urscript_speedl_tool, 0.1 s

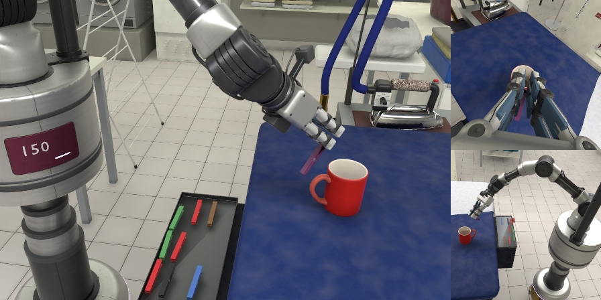R 190 373 701, 66 65 39, 51 0 -86, 10. Camera 1471, 1 51 86, 100 -1 0

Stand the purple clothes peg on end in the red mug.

speedl(in_tool([0.064, 0.000, 0.074, -0.01, 0.62, 0.00]), a=5)
rq_move(254)
